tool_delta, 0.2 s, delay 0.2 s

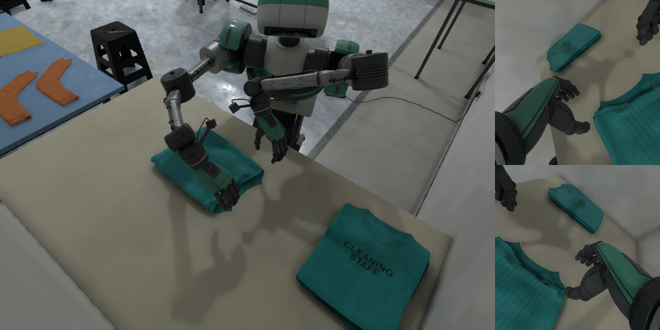R -40 742 539, 6 100 8, 84 0 -55, 63, tips 15 8 124, 21 86 125, 4 86 125, -12 86 122, -28 89 109. L 97 742 705, -6 100 -6, -69 0 73, 63, tips 15 -7 125, 21 -86 125, 4 -86 125, -13 -86 122, -28 -89 109. Base. Camera 852, 3 75 66, 100 -5 0

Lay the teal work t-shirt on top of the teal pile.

R501493513503500504499t500501500i500501500m500500500r499500500l500499500 L504506513497501496499t500499500i500500500m500500500r500500500l500501500 B500500500
